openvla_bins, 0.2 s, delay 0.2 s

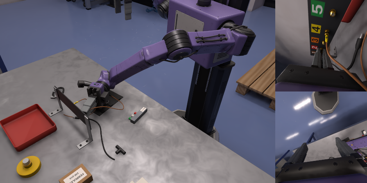R -68 -363 994, 1 78 63, 49 54 -68, 94. L -190 75 777, -29 60 -74, 1 78 63, 8. Base. Camera 623, -1 -78 -63

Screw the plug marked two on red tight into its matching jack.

128 128 128 128 128 128 255 128 128 128 131 127 130 61 128 128 128
